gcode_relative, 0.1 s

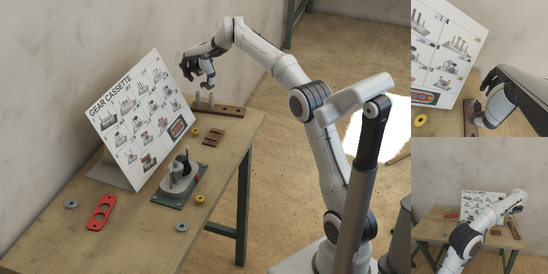R 825 -14 119, 2 3 -100, 98 19 2, 21, tips 24 37 155, 24 96 156, 9 62 105, -14 57 94, -30 56 85. Base. Camera -624 947 1246, 65 -44 -62, -57 -82 -1

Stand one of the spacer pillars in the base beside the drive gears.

G91 G1 X4.3 Y-3.8 Z-10.7 A-0.2 B0.1 C-1.0 S21.1
